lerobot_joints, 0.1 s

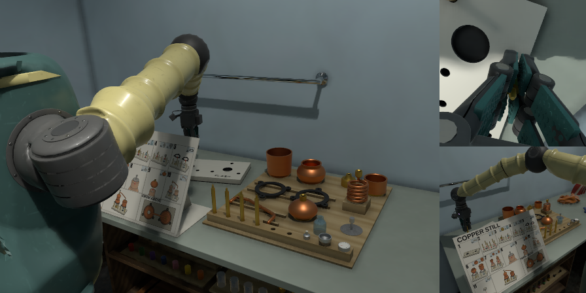R joints 106 -16 40 51 -38 -64 -62, 872 252 855, -1 0 -100, 95 32 -1, 3. Torso joints 619. Camera -267 -781 1397, 74 58 -34, 60 -80 -6
{"j1.pos": 105.7, "j2.pos": -16.1, "j3.pos": 39.9, "j4.pos": 50.6, "j5.pos": -38.5, "j6.pos": -64.1, "j7.pos": -62.2, "grip.pos": 3, "t1.pos": 618.6}

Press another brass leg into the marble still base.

{"j1.pos": 105.7, "j2.pos": -16.2, "j3.pos": 40.0, "j4.pos": 50.1, "j5.pos": -38.4, "j6.pos": -64.4, "j7.pos": -62.4, "grip.pos": 0, "t1.pos": 618.9}
